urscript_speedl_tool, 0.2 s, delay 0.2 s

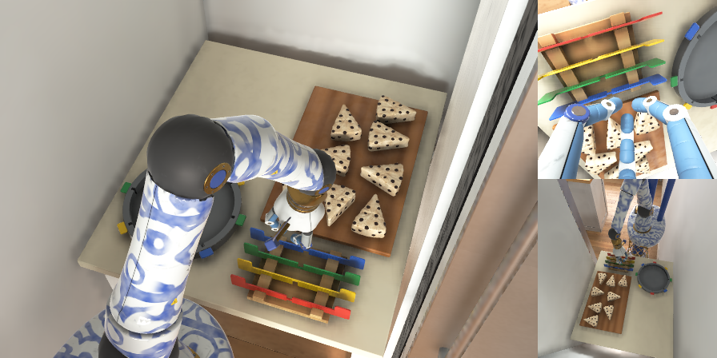R 13 1043 616, -13 98 16, -42 -20 88, 15, tips 0 -16 147, 13 8 146, -13 7 146. Base. Camera 1167, -2 82 58, 100 3 0

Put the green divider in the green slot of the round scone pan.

speedl(in_tool([0.023, -0.014, 0.055, 0.00, 0.14, -0.29]), a=5)
rq_move(228)
set_thumb([0.000, 0.000, 0.000])
set_index([0.000, 0.000, 0.000])
set_middle([0.000, 0.000, 0.000])
set_base([0.000, 0.000, 0.00])
